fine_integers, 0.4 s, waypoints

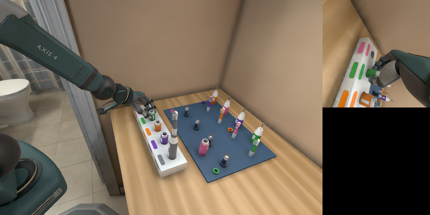R 478 -182 64, 19 -59 -78, 95 32 -2, 22, tips 15 29 124, 21 65 125, 4 66 125. Base. Camera 53 -459 485, 70 38 -61, 49 -87 2
47826,-18249,6407,14822,20802,-5362,2192,1513,2860,12378,2132,6528,12506,400,6576,12480,0,0,0

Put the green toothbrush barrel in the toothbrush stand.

47963,-18358,6404,17433,21051,-4596,661,1518,3371,12303,2121,6244,12436,401,6299,12482,-4,0,-1
